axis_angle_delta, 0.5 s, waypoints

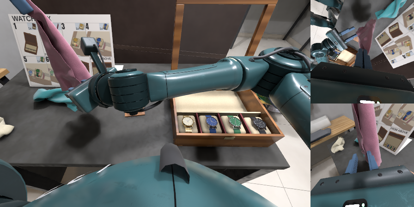R 353 237 190, 41 82 -40, 89 -45 0, 29. L 383 285 365, 13 -22 -97, 87 50 0, 2. Base. Head 6 49. Camera 107 8 429, 66 7 -75, 10 -100 0

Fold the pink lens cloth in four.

right position: 0.4 1.1 -0.6
left rotation: -0.19 0.01 0.98 0.1; gripper: 0.0
base: 0.0 0.0 0.0
head: 0.1 0.0
